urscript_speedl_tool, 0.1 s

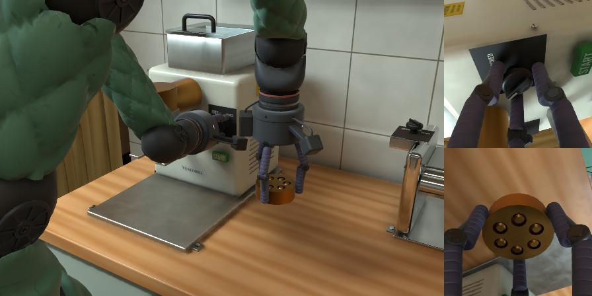R 88 362 700, 0 100 0, -53 0 -85, 66. L -13 339 953, 37 21 91, 25 92 -31, 33. Camera 538, 0 38 92, 100 1 0

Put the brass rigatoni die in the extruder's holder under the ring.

speedl(in_tool([0.000, 0.000, 0.000, 0.00, 0.00, 0.00]), a=5) # right
rq_move(113) # right
speedl(in_tool([0.003, -0.001, -0.002, 0.00, 0.00, 0.00]), a=5) # left
rq_move(203) # left
